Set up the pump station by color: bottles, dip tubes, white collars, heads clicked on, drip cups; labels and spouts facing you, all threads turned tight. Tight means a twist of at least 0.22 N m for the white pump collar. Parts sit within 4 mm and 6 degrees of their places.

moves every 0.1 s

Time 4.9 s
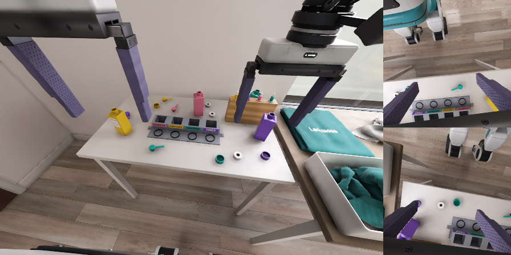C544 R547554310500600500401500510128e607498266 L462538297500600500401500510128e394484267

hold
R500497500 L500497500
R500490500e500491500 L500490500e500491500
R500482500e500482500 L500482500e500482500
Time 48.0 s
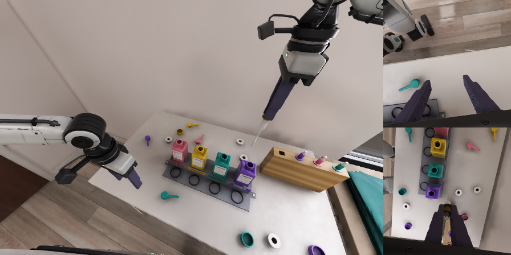C544 R554560323500600500538500593014e609508271 L444616297500600500407500538072e376526274

R442502502
R442502502
R442502502
R442503503
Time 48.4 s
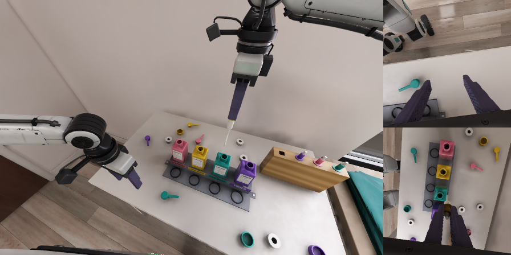C544 R528561324500600499538500592014e592505281 L444616297500600500407500538072e376526274

R443503503
R452505502
R467508501
R482508501
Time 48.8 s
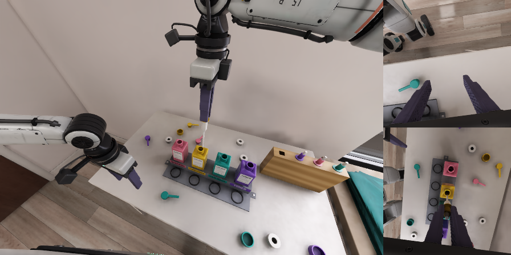C544 R511564325500600500538500593014e575505288 L444616297500600500407500538072e376526274

R494504500
hold
hold
hold
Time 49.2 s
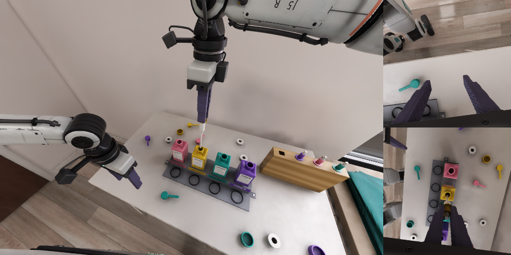C544 R509565325500600500538500593014e574505288 L444616297500600500407500538072e376526274

R500512502e501502500
R501527502
R501540501
R500548501
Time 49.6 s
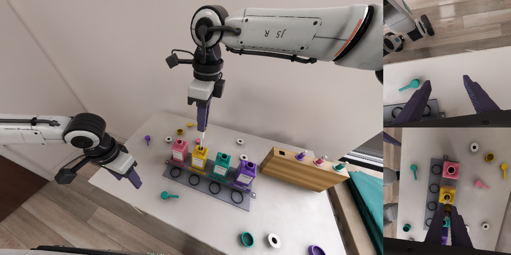C544 R509578326500600500538500593014e575509289 L444616297500600500407500538072e376526274

R500549500
R500545500
R500539500
R500533500
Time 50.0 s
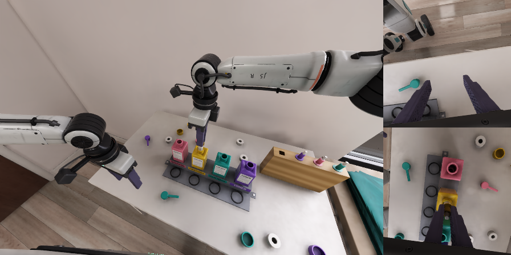C544 R509597326500600500538500593014e576519292 L444616297500600500407500538072e376526274

R500524500
R500515500
R500507500
R500502500
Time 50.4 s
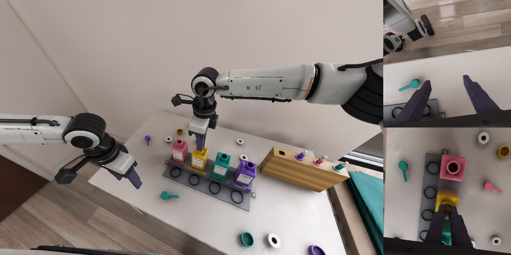C544 R509603326500600500538500593014e576523293 L444616297500600500407500538072e376526274

hold
hold
R500501500500500500518
hold
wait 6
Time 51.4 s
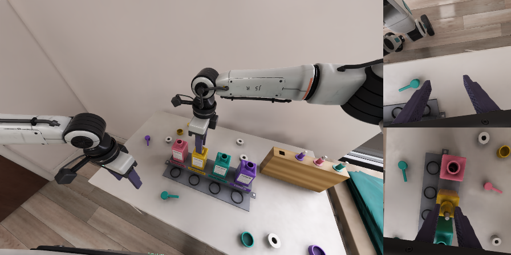C544 R509603326500600500538500593032e576523293 L444616297500600500407500538072e376526274

R500488500
R501475500
R507467499
R516466498
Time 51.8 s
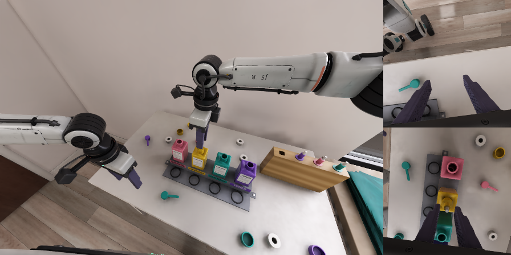C544 R510596325500600500538500593032e577518291 L444616297500600500407500538072e376526274

R533476496e530485487
R548488493e541491483
R556497492e547498479
R558501492
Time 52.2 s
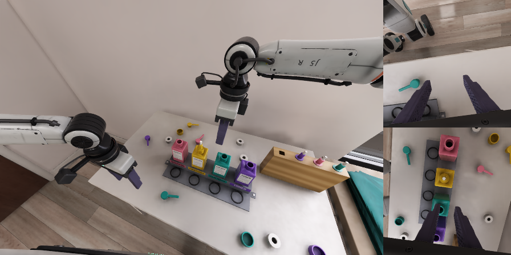C544 R530587323499600500538500593032e594514284 L444616297500600500407500538072e376526274

R557503492
R557503492
R557503492
R557503493
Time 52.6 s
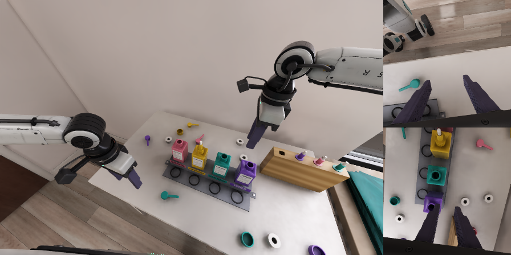C544 R555588319499600500538500593032e613518271 L444616297500600500407500538072e376526274

R557503493e530506467
R556503492e526506467
R556502492e523508467
R557502492e520509468
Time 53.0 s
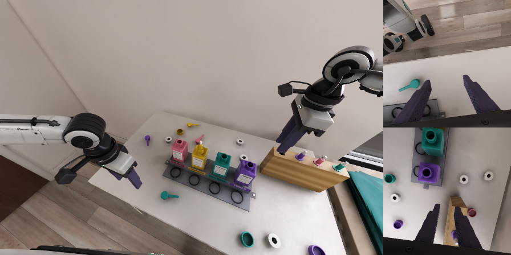C544 R581589316499600500538500593032e626521255 L444616297500600500407500538072e376526274

R557503492e517509469
R557503493
R556503493
R553503493
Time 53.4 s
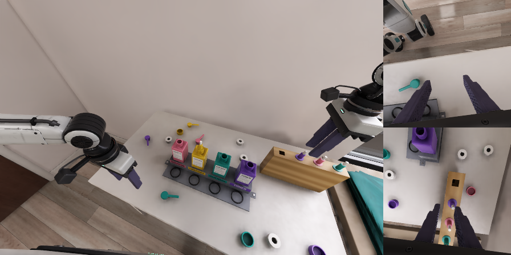C544 R606590312499600500538500593032e633525242 L444616297500600500407500538072e376526274

R541506494
R525508496
R512505499
hold
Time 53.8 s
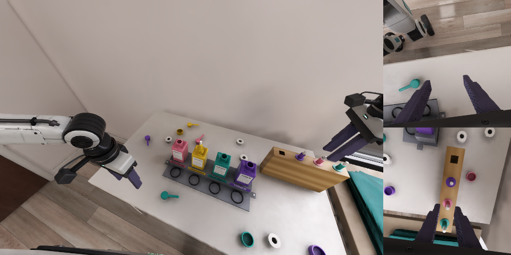C544 R619593310499600500538500593032e634528237 L444616297500600500407500538072e376526274

hold
hold
hold
R499507501
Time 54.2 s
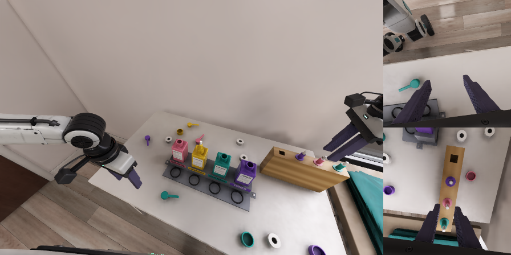C544 R619593310500600500538500593032e634528237 L444616297500600500407500538072e376526274

R499515501
R499522500
R500525500
R500521500
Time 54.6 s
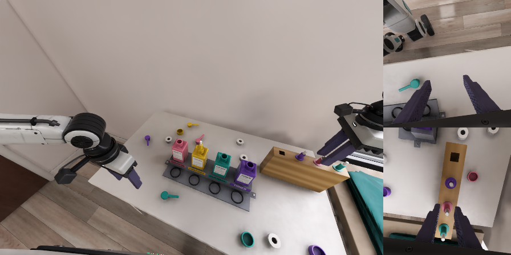C544 R618602310500600500538500593032e634530237 L444616297500600500407500538072e376526274

R500514500
R500507500
R500502500
hold
hold
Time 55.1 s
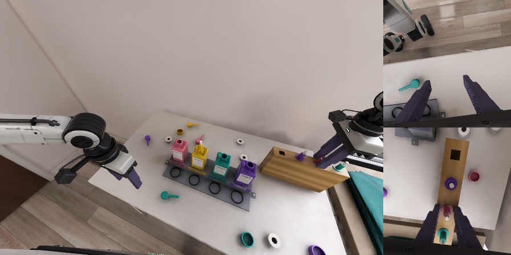C544 R618606310500600500538500593032e634531237 L444616297500600500407500538072e376526274

R500500500500500500479
hold
hold
hold
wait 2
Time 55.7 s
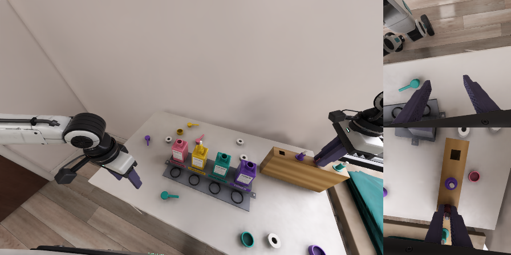C544 R618606310500600500538500593014e634531237 L444616297500600500407500538072e376526274

R500493500e500494498
R500481500500500500496
R500466500
R500452500
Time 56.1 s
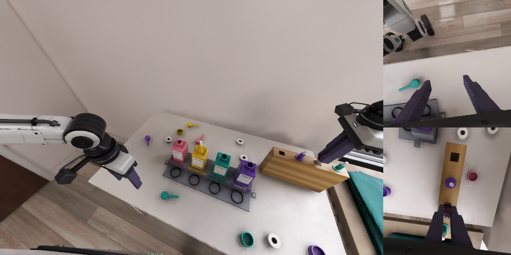C544 R619598310500600500538500593014e634528237 L444616297500600500407500538072e376526274

R500443500
R500440500
R498441500
R495443501e493479510
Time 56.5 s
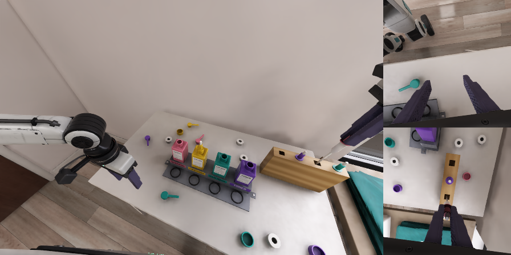C544 R618575310500600500538500593014e633523239 L444616297500600500407500538072e376526274

R483450504e490477514
R465462507e488479519
R451477509e486482522
R444489510
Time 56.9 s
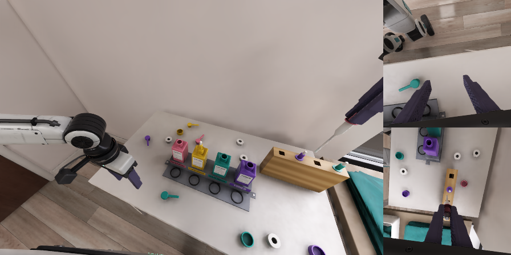C544 R604554313500600500538500593014e628513247 L444616297500600500407500538072e376526274

R442497510
R442500511
R442502511
R441502510e475487527
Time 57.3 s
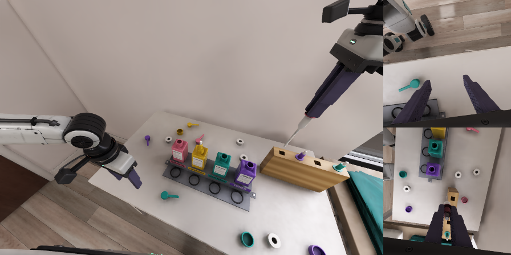C544 R582553317501600500538500593014e619508259 L444616297500600500407500538072e376526274

R441501510e472486526
R442501511e469488527
R442502511e466491527
R442502511e462492526
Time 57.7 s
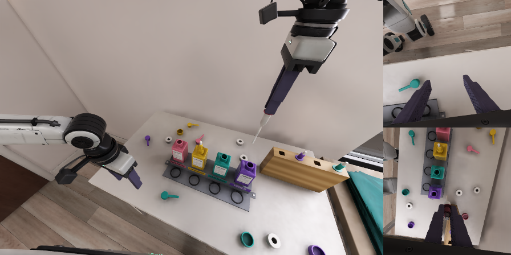C544 R552554323500600499538500593014e605502272 L444616297500600500407500538072e376526274

R442501511e459493524
R442501510
R442501510
R442501511
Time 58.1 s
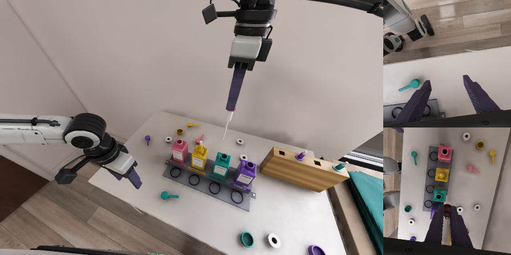C544 R526555327500600499538501592014e584500282 L444616297500600500407500538072e376526274

R442501511
R442502511
R443506511
R445512510
